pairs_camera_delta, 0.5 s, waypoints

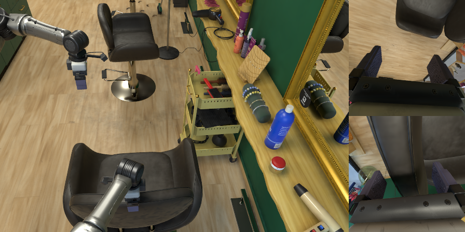R -157 307 1008, -5 70 71, -11 -71 70, 94. L -395 -157 1125, -10 74 66, 23 66 -71, 94. Base. Camera 1008, 5 -70 -71

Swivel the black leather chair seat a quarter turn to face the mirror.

R: position x=-1 y=+20 z=+20 rotation rx=+0.1 ry=-0.1 rz=-0.2 | L: position x=+0 y=+0 z=+0
